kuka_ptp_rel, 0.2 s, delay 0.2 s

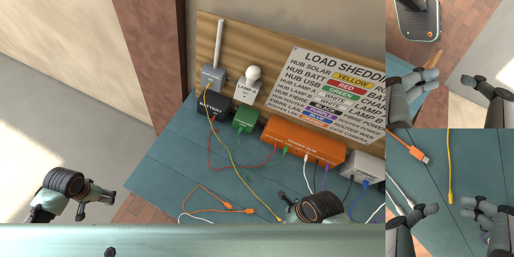R joints -41 31 121 23 -77 65, 203 -333 58, 0 0 -100, 65 -76 0, 36, tips 0 -27 130, 12 26 131, -12 26 131. L joints -31 32 118 27 -84 -75, 261 340 77, 0 0 -100, 0 100 0, 36, tips 0 27 129, 12 -26 130, -12 -26 130. Torso joints 910. Base. Head 0 58. Camera 119 0 817, 52 0 -85, 0 -100 0

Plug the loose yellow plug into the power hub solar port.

R: PTP_REL {A1 1.24, A2 -2.88, A3 -3.70, A4 -1.52, A5 1.65, A6 -3.37}
R: GRIP(27.0)
R: SET_thumb({thumb_x 0.0, thumb_y 5.6, thumb_z -0.9})
R: SET_index({index_x 0.0, index_y -5.6, index_z 0.1})
R: SET_middle({middle_x 0.0, middle_y -5.3, middle_z -0.6})
L: PTP_REL {A1 0.04, A2 0.00, A3 -0.05, A4 0.02, A5 -0.01, A6 -0.02}
L: GRIP(36.5)
